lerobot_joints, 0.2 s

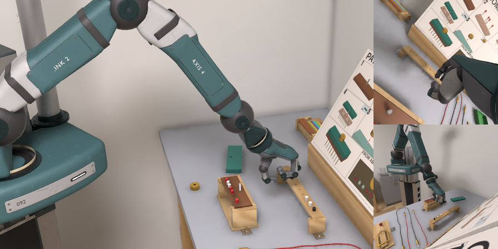R joints -61 49 99 -4 0, 342 544 91, -1 -1 -100, 48 88 -1, 5, tips 17 32 106, 18 61 108, 6 43 74. Torso joints 751. Base. Camera 1064 -380 837, -67 59 -44, 68 73 -6
{"j1.pos": -61.2, "j2.pos": 48.8, "j3.pos": 98.9, "j4.pos": -4.1, "j5.pos": 0.1, "grip.pos": 5, "thumb_x.pos": 17.1, "thumb_y.pos": 32.3, "thumb_z.pos": 106.1, "index_x.pos": 18.0, "index_y.pos": 61.2, "index_z.pos": 107.5, "middle_x.pos": 6.1, "middle_y.pos": 43.1, "middle_z.pos": 73.9, "t1.pos": 750.8, "forward.pos": 0.0, "left.pos": 0.0, "turn_left.pos": 0.0}

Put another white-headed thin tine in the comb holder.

{"j1.pos": -59.0, "j2.pos": 54.1, "j3.pos": 89.4, "j4.pos": -0.6, "j5.pos": 0.1, "grip.pos": 5, "thumb_x.pos": 17.1, "thumb_y.pos": 31.5, "thumb_z.pos": 106.4, "index_x.pos": 17.8, "index_y.pos": 60.6, "index_z.pos": 107.3, "middle_x.pos": 5.7, "middle_y.pos": 43.6, "middle_z.pos": 73.7, "t1.pos": 750.8, "forward.pos": -0.2, "left.pos": 0.0, "turn_left.pos": 0.0}
